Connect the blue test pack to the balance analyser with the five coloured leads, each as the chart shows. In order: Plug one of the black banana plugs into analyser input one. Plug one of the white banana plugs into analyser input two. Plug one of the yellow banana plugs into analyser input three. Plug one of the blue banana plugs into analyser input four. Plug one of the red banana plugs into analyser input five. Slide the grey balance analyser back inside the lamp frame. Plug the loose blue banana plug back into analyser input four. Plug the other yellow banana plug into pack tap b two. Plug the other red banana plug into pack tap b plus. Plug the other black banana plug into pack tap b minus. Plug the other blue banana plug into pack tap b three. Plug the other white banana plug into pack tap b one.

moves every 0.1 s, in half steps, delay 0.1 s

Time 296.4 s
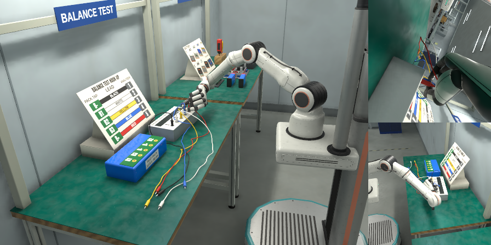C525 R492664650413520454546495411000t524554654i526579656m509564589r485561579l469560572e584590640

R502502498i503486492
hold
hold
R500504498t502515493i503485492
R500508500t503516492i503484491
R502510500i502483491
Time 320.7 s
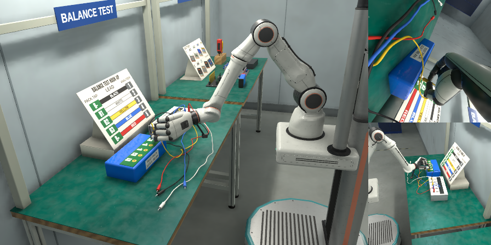C525 R455661576408520535464499407000t524554655i527578657m509564589r486561579l469559572e580557581

R503504504
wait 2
R505502503
hold
R505502503
R505502505
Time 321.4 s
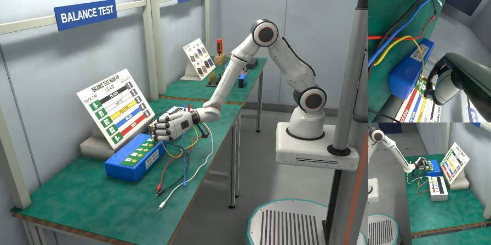C525 R455661576408520535464499407000t524554655i527578657m509564589r486561579l469559572e580557581

R507502505
hold
hold
hold
hold
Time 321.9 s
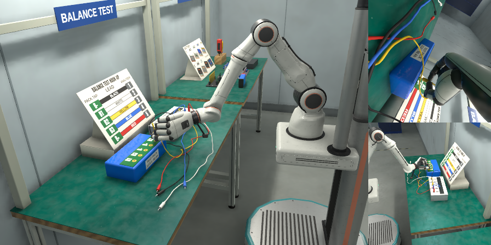C525 R455661577408519535464499407000t524554655i527578657m509564589r486561579l469559572e580557581

R504498501
R504492499
R500490498
R495492497t502510494i501489494
Rt502506497i500493497
R502498500
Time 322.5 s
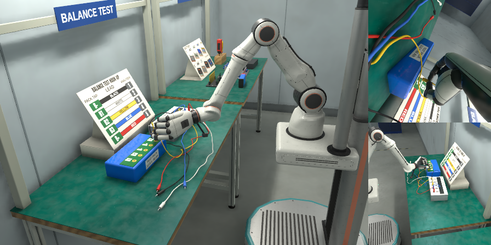C525 R455660576408520535464499407000t524554655i526578657m509564589r486561579l469559572e581556581

hold
hold
hold
R500498500
R500500500
hold
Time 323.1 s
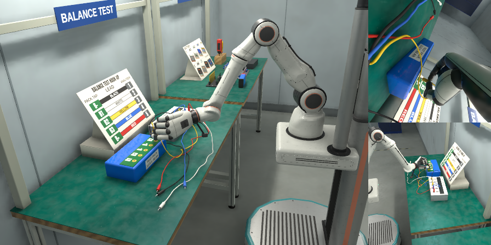C525 R454660576408520535464499407000t525553655i526578657m509564589r486561579l469559572e581556581

R502502502
R502504502
R502506502
R502506500
R502508500t502508496i501492496
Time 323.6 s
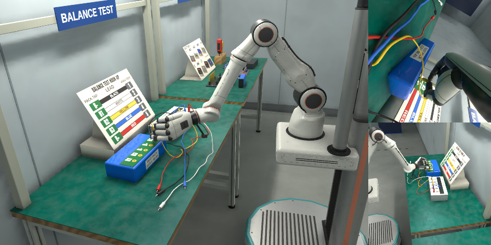C525 R454661576408519535464499407000t524553655i526578657m509564589r486561579l469559572e580557581

Rt503510495i502490495
Rt503511495i502489494
Rt504513494i503488493
Rt504514493i503486492
Rt504515492
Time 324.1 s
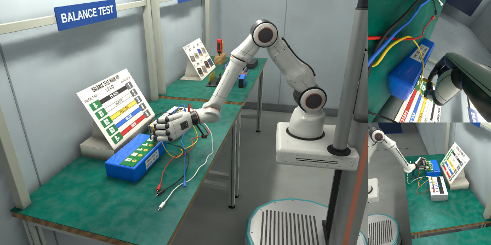C525 R454661575408519535464499407000t524554655i527578657m509564589r486561579l469559572e579557580

R503502504i502485491
R505496503
R504494501
R502494502
R504494501t502511495i502490495
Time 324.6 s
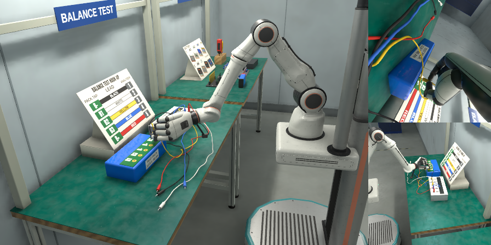C525 R455661576408520535464499407000t525554655i526578657m509564589r486561579l469559572e580557581

R504496501t502506497i501494497
R504500501
R502504502
R502504502
R502504502
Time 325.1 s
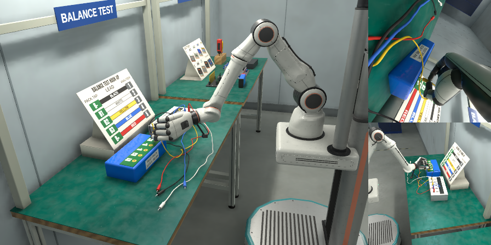C525 R455661576408520535464499407000t525553655i526578657m509564589r486561579l469559572e580557581

Rt502509496i501492496
R502504502t503510495i502491495
Rt503512494i502489494
Rt503513493i502488493
Rt503515492i503486492
R504500501
R504496501
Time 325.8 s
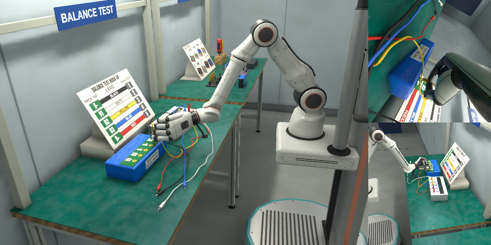C525 R455661576408519535464499407000t524553655i526578657m509564589r486561579l469559572e580557581

R504494501
R504494501t503513494i502488493
Rt502509496i501492496
R504498501t502507497i501494497
R504500501i500494497
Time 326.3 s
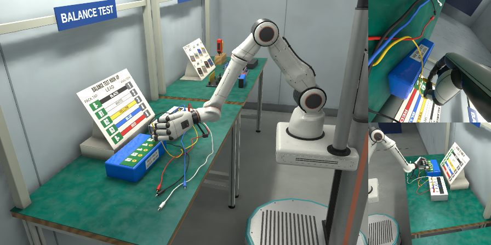C525 R455660576408520535464499407000t525553655i527578657m509564589r486561579l469559572e581556581

R504502501
R502504500
R502504500
R502504502t502509496i502492496
R502504502t503510495i502491495
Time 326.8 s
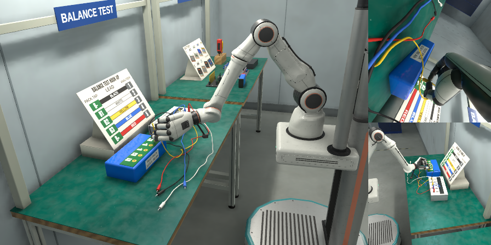C525 R455661576408519535464499407000t525553655i526578657m509564589r486561579l469559572e580557581

Rt503512494i502489494
Rt503513493i502488493
Rt503515492i503486492
R502500502
R502496502
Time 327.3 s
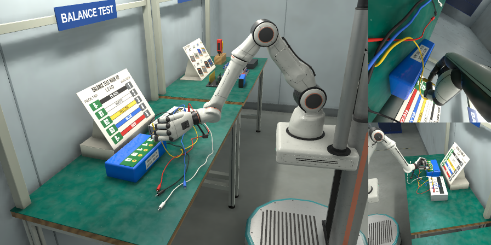C525 R455661576408519535464499407000t525554654i527578657m509564589r486561579l469559572e580557581

R504496501
R504494501
R504494501t502511495i500489494
R504496501t502507497i499493496
R504500501
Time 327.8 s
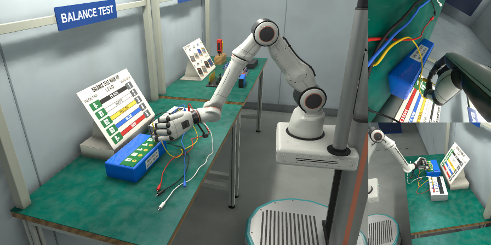C525 R456660576408520535464499407000t525554655i527578657m509564589r486561579l469559572e581556581

R504502501i501494497
R502506502
R502506502
Rt502508496i501493496
Rt502509495i501491495
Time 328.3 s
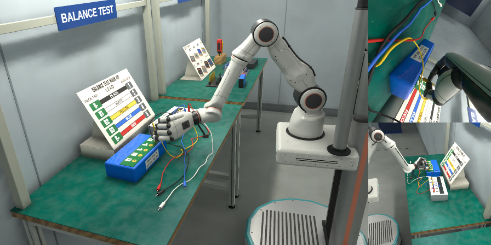C525 R456661576408519535464499407000t525553655i526578657m509564589r486561579l469559572e580557581

Rt503511495i502490495
Rt503512494i502489494
R502502502t503515493i503487493
R502498502t503515492i503486492
R502494502
R498490502
